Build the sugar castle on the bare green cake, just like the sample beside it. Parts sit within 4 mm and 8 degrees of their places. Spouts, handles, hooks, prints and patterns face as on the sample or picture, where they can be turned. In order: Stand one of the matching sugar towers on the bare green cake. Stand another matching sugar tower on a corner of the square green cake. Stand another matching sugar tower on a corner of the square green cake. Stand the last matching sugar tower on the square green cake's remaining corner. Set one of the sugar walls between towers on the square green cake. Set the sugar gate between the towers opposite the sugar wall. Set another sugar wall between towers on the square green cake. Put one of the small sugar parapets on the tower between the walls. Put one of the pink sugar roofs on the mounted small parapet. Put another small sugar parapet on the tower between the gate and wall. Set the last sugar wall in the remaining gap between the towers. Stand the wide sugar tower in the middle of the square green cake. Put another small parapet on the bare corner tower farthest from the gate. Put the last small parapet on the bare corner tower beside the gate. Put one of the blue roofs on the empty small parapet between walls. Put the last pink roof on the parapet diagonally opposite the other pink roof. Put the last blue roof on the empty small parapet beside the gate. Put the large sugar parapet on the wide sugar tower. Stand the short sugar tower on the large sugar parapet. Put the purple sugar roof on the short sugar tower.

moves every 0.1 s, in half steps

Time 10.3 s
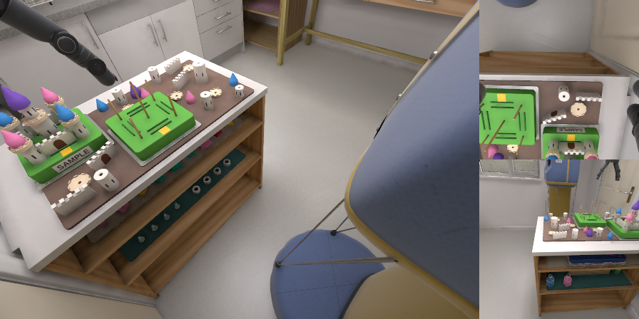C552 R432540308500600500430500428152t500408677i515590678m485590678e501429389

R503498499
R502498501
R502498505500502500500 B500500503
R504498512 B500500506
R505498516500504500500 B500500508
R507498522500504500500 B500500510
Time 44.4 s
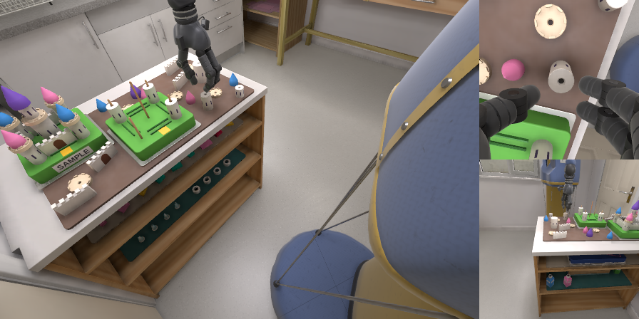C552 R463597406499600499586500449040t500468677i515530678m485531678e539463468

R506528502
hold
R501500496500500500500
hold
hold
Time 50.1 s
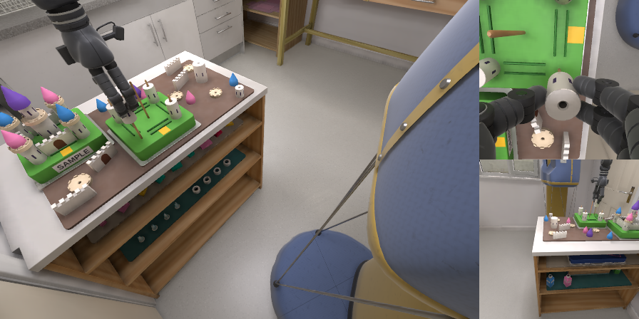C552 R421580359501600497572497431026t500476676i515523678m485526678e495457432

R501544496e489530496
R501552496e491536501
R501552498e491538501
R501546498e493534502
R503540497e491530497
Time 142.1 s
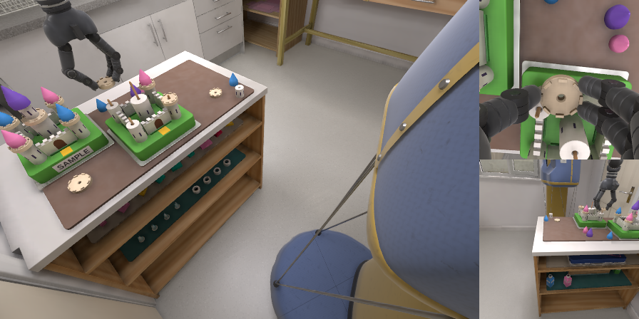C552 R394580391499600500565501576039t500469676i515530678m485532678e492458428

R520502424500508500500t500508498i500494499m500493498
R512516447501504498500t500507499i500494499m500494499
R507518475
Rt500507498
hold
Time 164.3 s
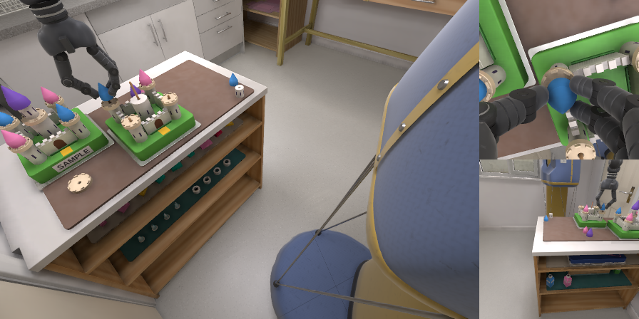C552 R398582380499600500589501546021t500478677i515520678m485523678e491460428

R501496496
hold
hold
R499498497
R497498497
hold
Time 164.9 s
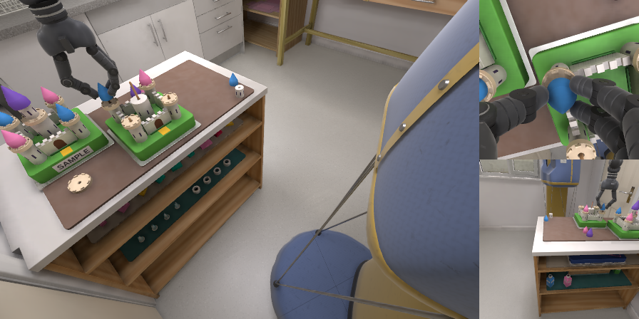C552 R397582380499600500589501546021t500478677i515520678m485523678e491460427

hold
hold
R501502498501500498500
R499506497501500496500
R499510496
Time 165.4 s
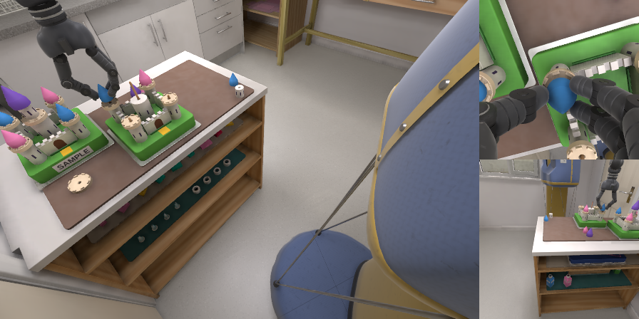C552 R397583380501600500589499546021t500478677i515520678m485523678e489461426

R499512496
R501514496
R503512497
R503506497
R501500498
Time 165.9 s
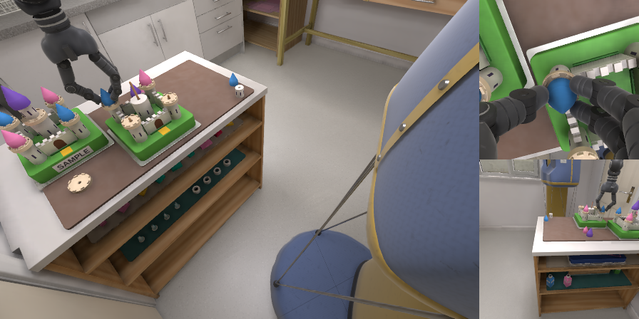C552 R397586380501600500589499546021t500478677i515520678m485523678e489463426

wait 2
Rt500508497i500495498m500493498
Rt500503499i500498499m500498499
Rt500499500i500501500m500501500
Rt500498500i500502500m500502500
Rt500497500i500503500m500503500
Rt500496500i500504500m500504500
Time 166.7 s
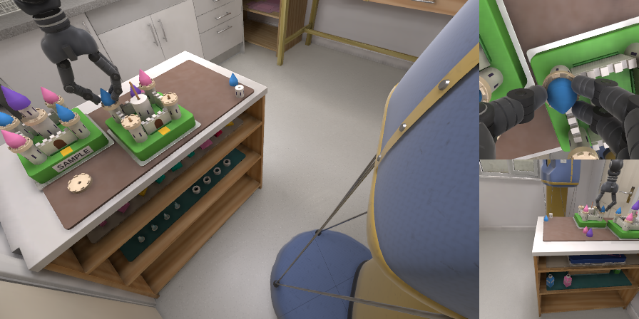C552 R397586380501600500589499546027t500475677i515523678m485526678e489463425

Rt500492500i500509500m500508500
R501498496t500494500i500507501m500504500
Rm500501500
Ri500501500
R501494498
R501482498
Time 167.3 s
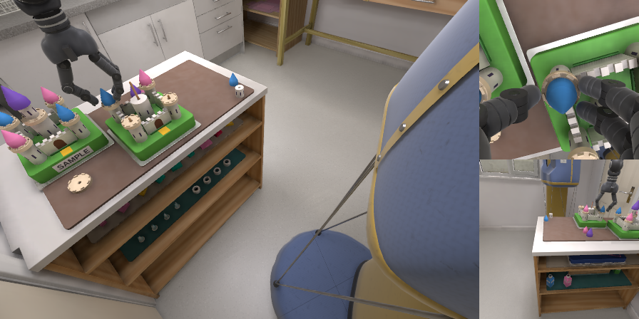C552 R397586380501600500589499546039t500468677i515530678m485530678e489463425

R502468501
R503456510
R505456529500502500500
R509468560
R512486589500502500500
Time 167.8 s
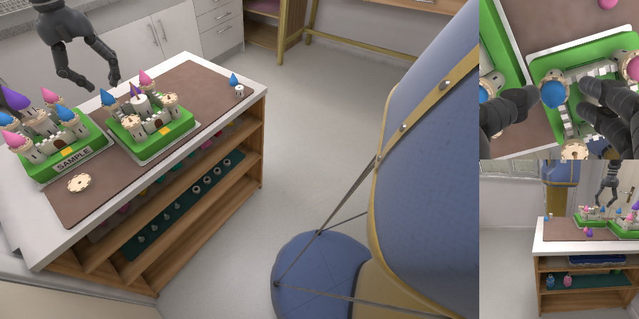C552 R397577387501600500589499545039t500468677i515530678m485530678e493458429

R513502602500502500500e533502539
R513512604499504502500e531508538
R511524597
R512536589
R510550575502502501500
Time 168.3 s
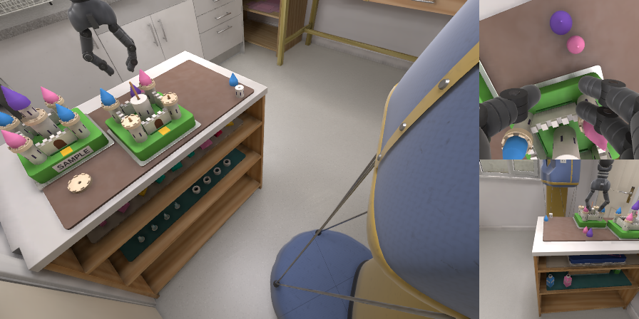C552 R400582413500600499590500543039t500468677i515530678m485530678e501460439

R509562560502504501500
R506572542
R503576527501502503500
R502562511
R503542503
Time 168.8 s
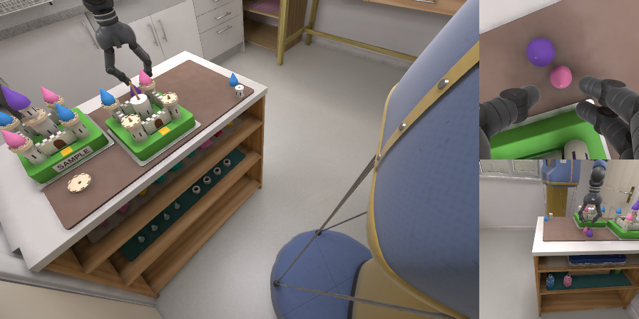C552 R401601424500600500591500541039t500468677i515530678m485530678e501472443

R503516497
R503504497
hold
hold
R499504497
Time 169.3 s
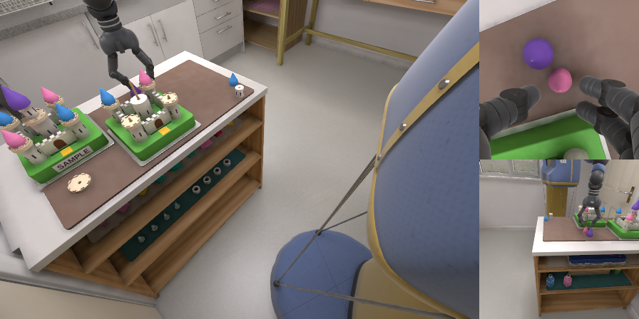C552 R401603424499600500591501541039t500468677i515530678m485530678e502474443

R499514497
R501530496
R501540498
R501542498
R501534496
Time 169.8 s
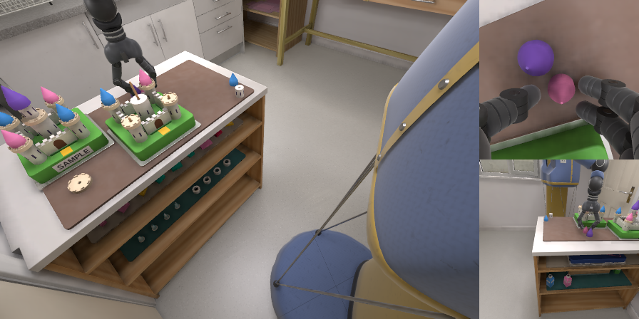C552 R401612424499600500591501541039t500468677i515530678m485530678e500479442

R501522496
R501512498
R501506498
hold
hold
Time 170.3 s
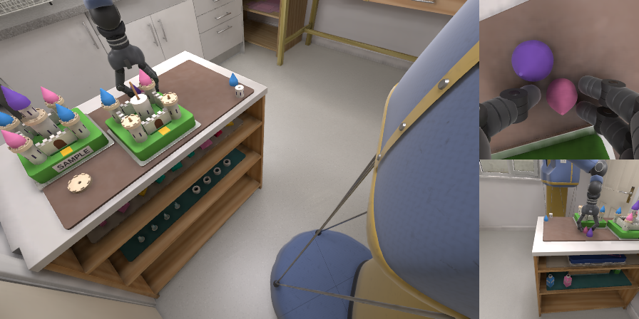C552 R401616424499600500591501541039t500468677i515530678m485530678e499482442

hold
hold
hold
R503494499
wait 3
Rt500505500i500496500m500495500
Rt500506500i500495500m500494500
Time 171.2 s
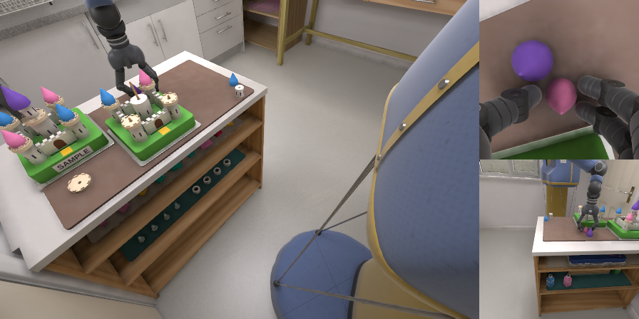C552 R401616424499600500591501541035t500471677i515528678m485528678e500481442

Rt500506500m500494500
Rt500506500i500495500m500494500
Rt500506500i500495500m500494500
Rt500500499i500495500m500499499
Ri500495500
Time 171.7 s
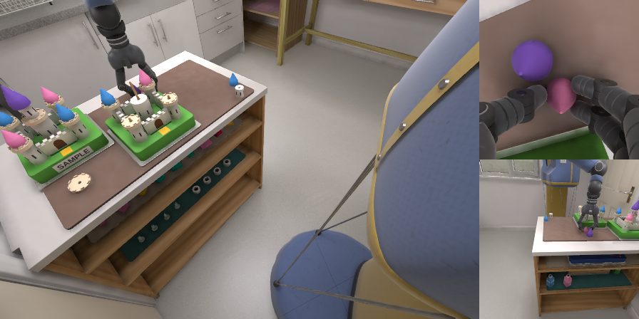C552 R401615424499600500591501541026t500475677i515522678m485524679e500481442

Rt500504499i500499500m500496499
Rt500509498i500499499m500494499
Rt500511497i500497498m500493498
R501494496m500493498
R501482496i500495499m500492498
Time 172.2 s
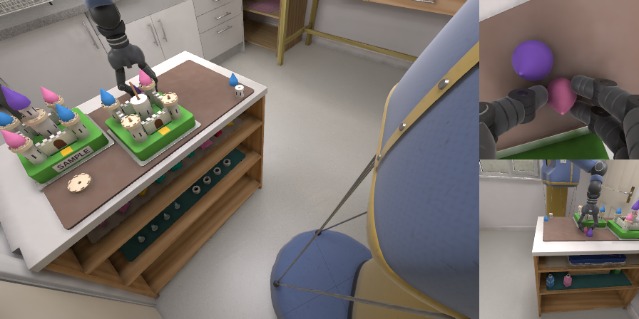C552 R401615424499600500591501541023t500477677i515521678m485524679e500481442

R501462498e501478498
R501432496t500508498
R503406491
R506390483
R507390475499498497500t500510497i500494498m500491497
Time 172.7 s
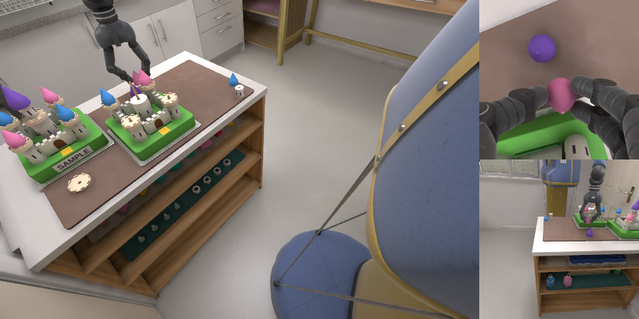C552 R402595422499600500591501541023t500477677i515521678m485524679e503470443

R511392463m500490497
R513398451t500511496i500493497
R518408436500498500500
R522422423e502452488
R525436409501498498500
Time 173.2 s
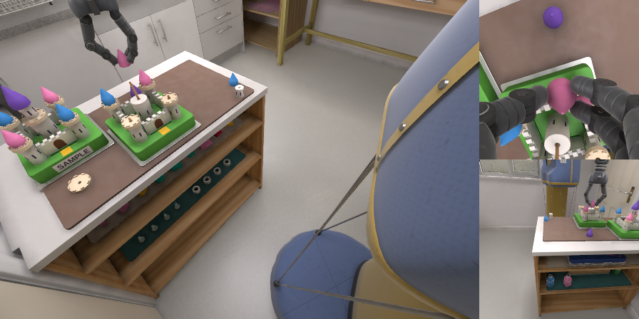C552 R406571407498600500590501543022t500477677i515521677m485523679e506454443

R528452400
R528470393499498497500
R529482392498498499500e483466469
R530492390e479464463
R532496390500498500500e476482466
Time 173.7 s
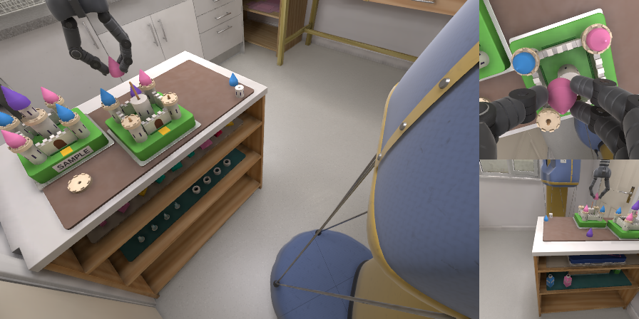C552 R414566380499600500590501544022t500477677i515521677m485523679e503445436

R532508390t500509497i500495498e470508471
R529520398498498499500t500510497i500494498e467518472
R523546415t500508498i500496499m500492498
R517566438
R510566465t500509497i500495499m500491497
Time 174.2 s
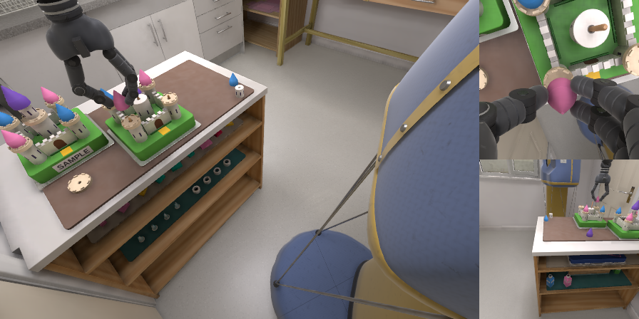C552 R420577359499600500589501545023t500477677i515521678m485524679e496450429

R505544485i500494498m500490497
R501520496500498500500
Rt500510497
R501498496500500500500
hold
